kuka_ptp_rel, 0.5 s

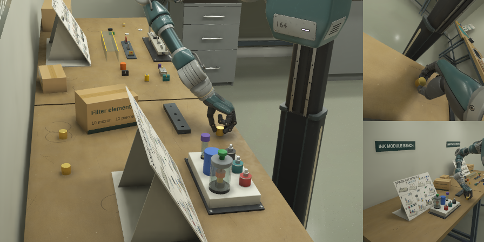R joints 54 72 -115 127 -96 43 91, 148 -180 26, 0 0 -100, -67 74 0, 18, tips 15 31 124, 24 65 126, 6 63 125, -10 40 61, -21 40 56. Torso joints 838. Base. Camera 1503 671 803, -72 -54 -43, -61 79 5

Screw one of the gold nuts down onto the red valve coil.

PTP_REL {A1 7.82, A2 -2.80, A3 6.54, A4 7.25, A5 5.04, A6 12.17, A7 6.16}
GRIP(3.1)
SET_thumb({thumb_x -0.1, thumb_y 1.4, thumb_z -0.7})
SET_index({index_x -0.5, index_y -1.2, index_z -0.7})
SET_middle({middle_x 0.2, middle_y -1.4, middle_z -1.1})
SET_ring({ring_x 0.2, ring_y 0.8, ring_z -3.8})
SET_little({little_x -0.6, little_y 1.2, little_z -3.5})
